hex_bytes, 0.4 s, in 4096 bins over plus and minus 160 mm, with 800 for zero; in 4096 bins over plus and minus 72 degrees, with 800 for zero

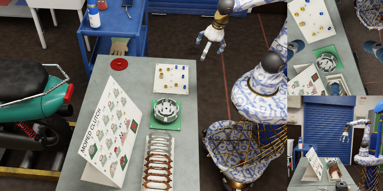R 293 894 1039, -16 99 5, 53 13 -84, 109, tips 0 -65 147, 53 31 147, -53 31 147. Base. Camera 1212, -1 76 65, 100 1 0

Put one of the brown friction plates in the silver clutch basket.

4029CF7FA89B73B68B73880088B7FF76779D7FE89979D7FE800800800
